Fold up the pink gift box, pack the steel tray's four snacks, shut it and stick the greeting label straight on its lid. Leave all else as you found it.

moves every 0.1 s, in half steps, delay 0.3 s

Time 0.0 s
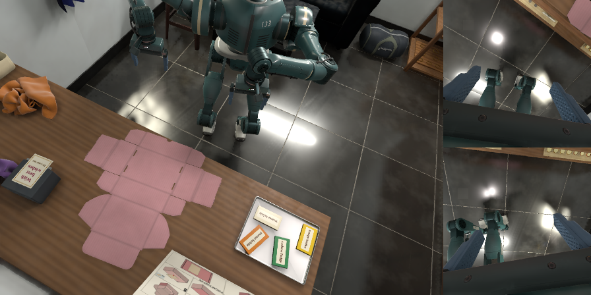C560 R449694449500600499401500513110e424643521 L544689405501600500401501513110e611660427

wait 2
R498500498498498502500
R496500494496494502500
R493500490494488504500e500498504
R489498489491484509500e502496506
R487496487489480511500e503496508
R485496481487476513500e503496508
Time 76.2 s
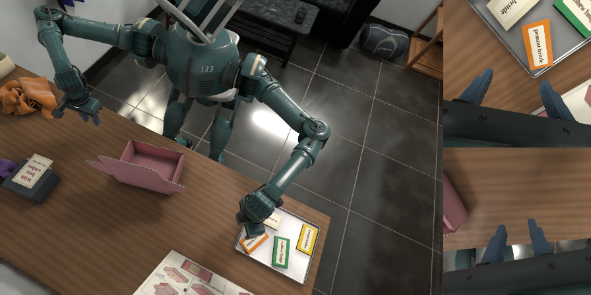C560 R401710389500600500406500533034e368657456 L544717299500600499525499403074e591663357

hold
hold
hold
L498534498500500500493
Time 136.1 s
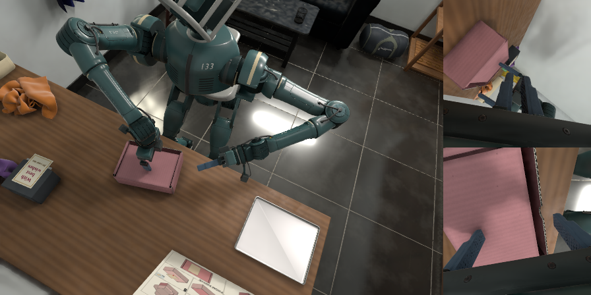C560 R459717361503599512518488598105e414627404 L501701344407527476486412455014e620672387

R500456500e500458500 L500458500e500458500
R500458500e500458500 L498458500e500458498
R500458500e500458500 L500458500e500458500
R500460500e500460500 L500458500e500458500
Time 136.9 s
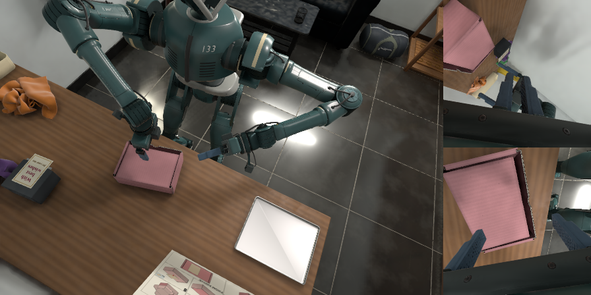C560 R459698362502599512518488598105e414610405 L501682344407527476486412455014e620656387

R500460500e500460500 L500460500e500460500
R500460500e500460500 L500462500e500460498
R500460500e500460500 L500460500e500460498
R500462500e500460500 L498460500e500460498
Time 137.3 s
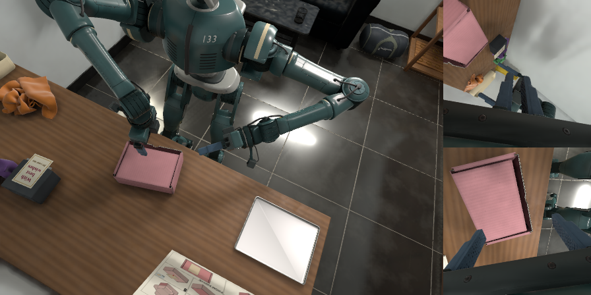C560 R459689362502599512518488598105e414601404 L501673344407527476486412455014e620646387

R500466500e502462498 L500466500e500462498
R500478500e502468496 L500476500e498466498
R500490500
hold
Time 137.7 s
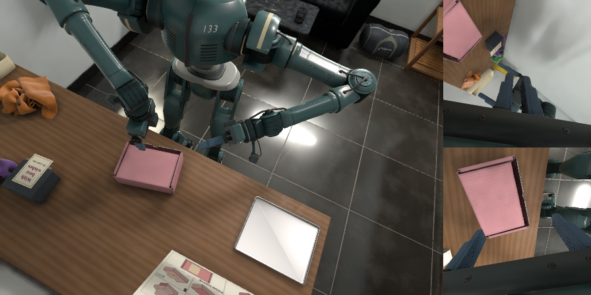C560 R459680361502599512518488598105e414592404 L501664344407527476486412455014e620637387

hold
hold
hold
R480506501499528488493e455512515 L500498500
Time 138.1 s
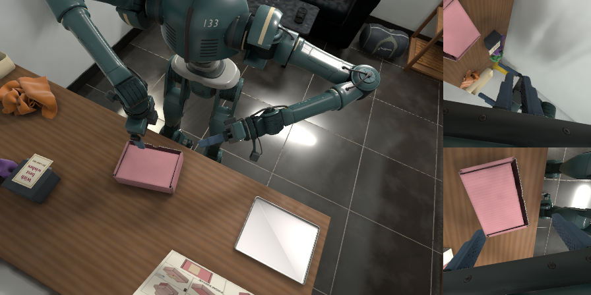C560 R459678362502599512518487598105e414588404 L501662344407527476486412454014e620633387

R456516501496558476486e408530535
R430526503496568472500e382550553
R418530504496566472489e377568569
R420526504496566472500e388574581
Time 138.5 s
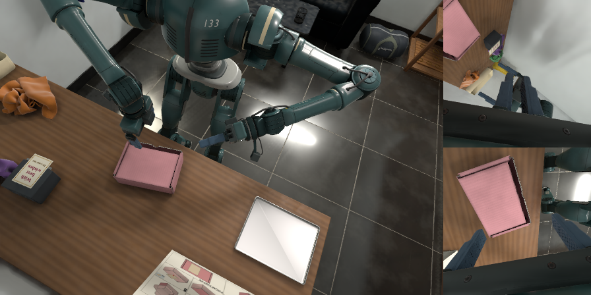C560 R456679362510599511532487594100e410589405 L501662344407527476487412455014e620633387

R426524502496566474492e406572585
R428524499496566474500e424574586
R428524497496566472493
R426522498496566472500e455550590
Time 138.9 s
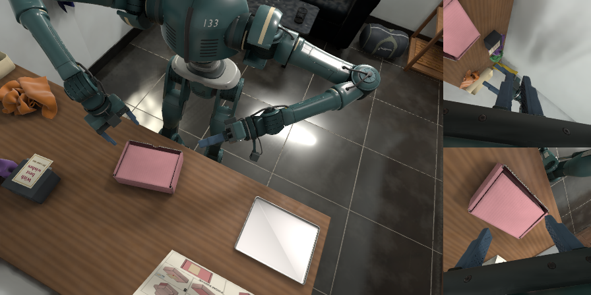C560 R438685362533594496571478567080e384603420 L501662344407527476486412455014e620633387

R426522498496566474493e464550587
R423522496496566474500e474546582
R421522496496566472493e482542580
R422522498496566474500e488538575
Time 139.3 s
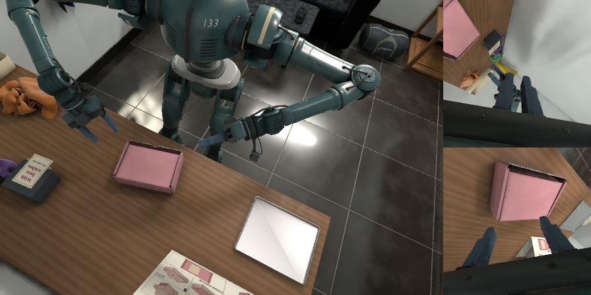C560 R422691362544585473589462526065e370616439 L501662344407527476486412455014e620633387

R420522498496566474492e495530561
R418522498496566472500e498522554
R416524498496568472493e499520546
R416524500496566474500e501514534
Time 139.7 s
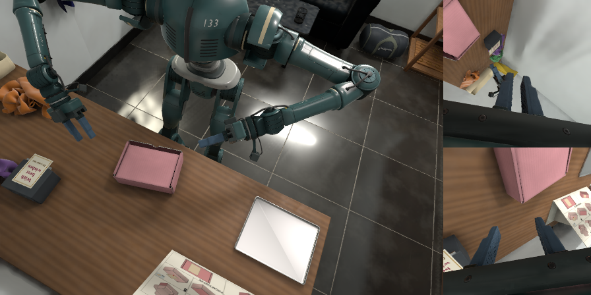C560 R404696362540575448581444482051e366626456 L501662344407527476486412455014e620633387

R418524500496564474493e504512528
R426520502498558476500e501514520 Le500500500
R438518503499548480500e503512514
R442516502497544482492e501514510 Le500498500
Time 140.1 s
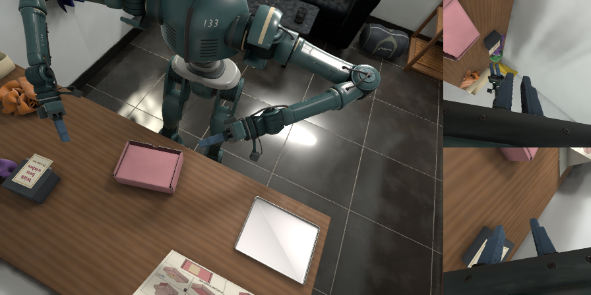C560 R385701362523566429550429450036e366630467 L501662344407527476486412455014e620633387

R442518502499544482500e503522510 Le500498500
R440518503499546480500e505526510
R442516502497544482500e505526510
R462508503497528490500
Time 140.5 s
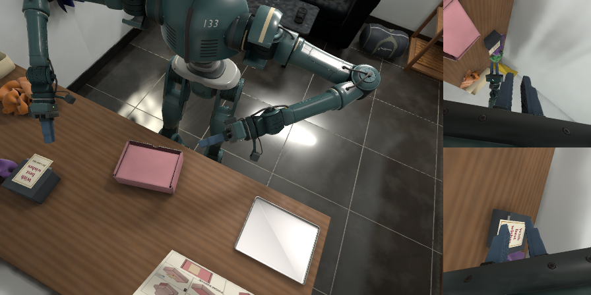C560 R369706363503563422513422438025e366635471 L501662344407527476486412455014e620633387

hold
hold
hold
R498504500496502500500
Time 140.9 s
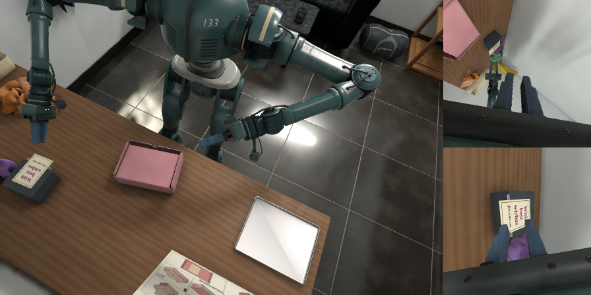C560 R361708363491561422494421439025e367638472 L501662344407527476486412455014e620632387

R498506500492502499500
R498508502490500499500
R504508498490498499500
R508510495490498499500e507532510
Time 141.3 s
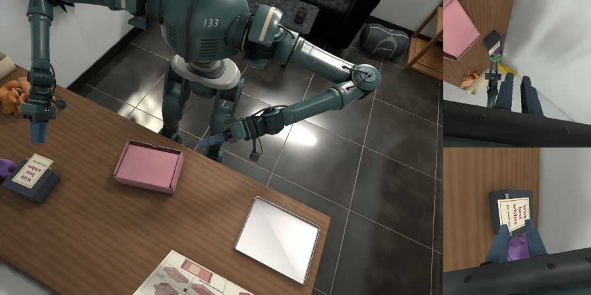C560 R361708363491560420493420441025e367639472 L501662344407527476486412455014e620632387

R502508498490500501500e509538515
R492508507492502501500e512536523
R494504502490502499500e514540521
R498506500490500499500
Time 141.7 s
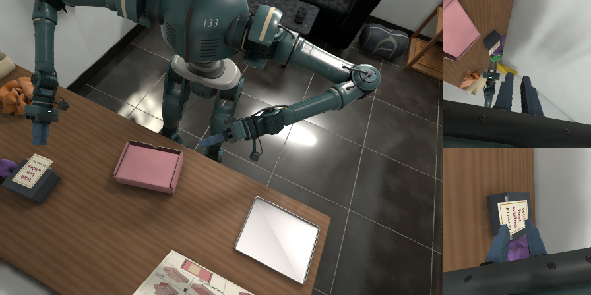C560 R362711363492553416494415447025e368646475 L501662344407527476486412454014e620632387

R496508502490502501503
R492514503482502501500
R490528505470502500496
R486532505462504501500
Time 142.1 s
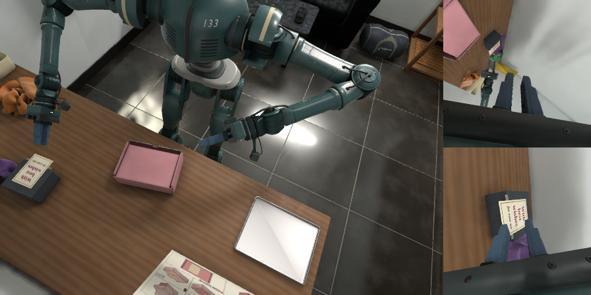C560 R361712363492548412493412453027e370652478 L501662344407527476486412454014e620633387

R486532501456504505500
R491528493453502510500e566594477
R497522480463502511500e545564459
R498516470475502508500e522538450
